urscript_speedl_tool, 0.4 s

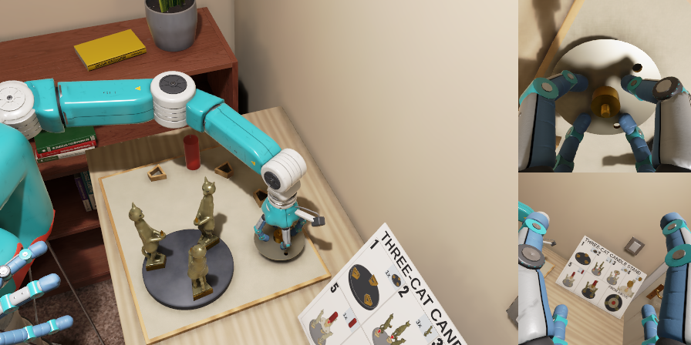R -215 541 288, 86 7 50, 47 25 -85, 126, tips 0 -73 123, 72 0 123, 0 72 123, -72 0 123. L 68 974 700, 1 100 0, 25 0 -97, 47, tips 0 30 123, 30 0 123, 0 -30 123, -30 0 123. Base. Camera 1024, 2 74 67, 100 -2 0

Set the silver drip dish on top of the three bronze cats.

speedl(in_tool([0.000, 0.000, 0.000, 0.00, 0.00, 0.00]), a=5) # right
rq_move(0) # right
set_thumb([0.000, 0.000, 0.000]) # right
set_index([0.000, 0.000, 0.000]) # right
set_middle([0.000, 0.000, 0.000]) # right
set_ring([0.000, 0.000, 0.000]) # right
speedl(in_tool([0.001, -0.003, 0.004, 0.00, 0.00, 0.00]), a=5) # left
rq_move(212) # left
set_thumb([0.000, -0.021, -0.001]) # left
set_index([-0.030, 0.000, 0.000]) # left
set_middle([0.000, 0.030, 0.000]) # left
set_ring([0.030, 0.000, 0.000]) # left
set_base([0.000, 0.000, 0.000])
